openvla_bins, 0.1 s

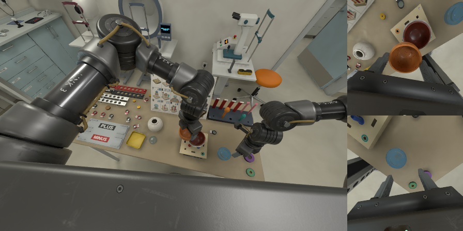R 333 178 597, 0 54 84, 72 -58 38, 68. L 68 75 573, -1 54 84, 49 73 -47, 82. Base. Camera 1581, 0 -54 -84

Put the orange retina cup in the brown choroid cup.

128 128 128 128 128 128 157 138 131 132 128 128 128 181 128 128 128
